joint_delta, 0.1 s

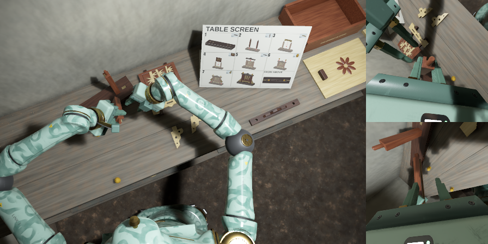R joints 93 17 -69 74 -106 87 50, 575 36 244, 3 64 -77, -35 -71 -61, 42. L joints 111 40 -88 104 120 -79 136, 533 86 259, 26 -42 -87, -68 56 -48, 24. Torso joints 289. Base. Camera 233 -112 1212, 26 -2 -96, -10 -100 0

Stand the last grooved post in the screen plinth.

R501503500503501502500500 L499546506441564501527476 B500500500
